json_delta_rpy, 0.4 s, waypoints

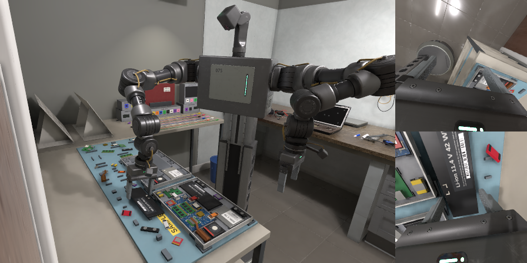R 579 -186 32, 14 -8 -99, 90 -40 16, 80. L 397 338 159, 0 0 -100, 97 -26 0, 110. Base. Camera 1182 363 570, -85 -42 -32, -46 89 5

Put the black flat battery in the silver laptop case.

{"right": {"position": {"x": 0.0, "y": -0.1, "z": 0.0}, "rotation": {"roll": 0.9, "pitch": 0.3, "yaw": 0.1}, "grip": 0.56}, "left": {"position": {"x": 0.2, "y": -0.3, "z": 0.4}, "rotation": {"roll": 0.2, "pitch": -0.2, "yaw": -0.7}}, "base": {"forward": 0.0, "left": 0.0, "turn_left": 0.1}}
